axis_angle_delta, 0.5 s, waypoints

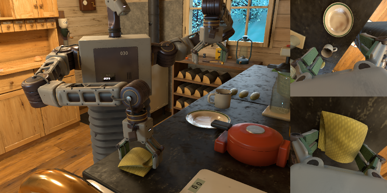R 609 62 909, 2 3 -100, -56 -82 -4, 110. L 288 398 1153, 0 1 -100, 0 -100 -1, 112. Camera 1309 7 1383, -94 10 -34, 12 99 -3

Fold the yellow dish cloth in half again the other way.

right position: -0.1 -0.2 0.4; rotation: 0.83 -0.55 0.00 0.8; gripper: 10.2
left position: 0.0 0.0 0.0
